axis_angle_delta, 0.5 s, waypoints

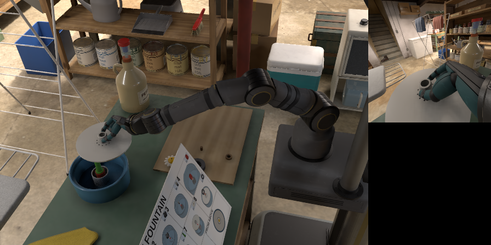R 714 223 189, 67 44 -60, 55 -84 0, 15, tips 12 19 104, 13 55 105, 6 37 53. Base. Camera 151 1020 1063, 25 -70 -67, -96 -28 -6

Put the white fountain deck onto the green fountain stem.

position: 2.4 3.7 -2.1; rotation: 0.03 -0.03 1.00 9.6; gripper: 0.0; thumb: 0.2 1.8 -0.4; index: 0.3 -1.7 -0.6; middle: 0.0 0.0 0.0
